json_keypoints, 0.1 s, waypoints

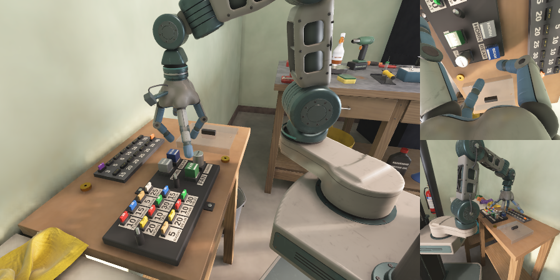R 465 169 96, 0 0 -100, 87 -50 0, 160, tips 0 -126 136, 30 0 157, 0 126 136, -31 0 157. Base. Camera 19 482 387, 63 -60 -50, -69 -72 -2
{"arm": {"points": [465.0, 169.2, 215.9, 386.2, 214.0, 96.2, 542.9, 124.5, 95.6], "thumb": [0.0, -126.4, 135.7], "index": [30.5, 0.0, 156.9], "middle": [0.0, 126.0, 135.8], "ring": [-30.8, 0.0, 157.1]}, "base": [0.0, 0.0, 0.000]}

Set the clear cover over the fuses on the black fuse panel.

{"arm": {"points": [468.2, 139.6, 213.5, 381.6, 165.6, 93.7, 554.0, 112.5, 93.4], "thumb": [0.0, -126.4, 135.8], "index": [31.0, 0.0, 156.8], "middle": [0.0, 125.7, 135.6], "ring": [-31.2, 0.0, 156.6]}, "base": [0.6, 0.0, 0.001]}
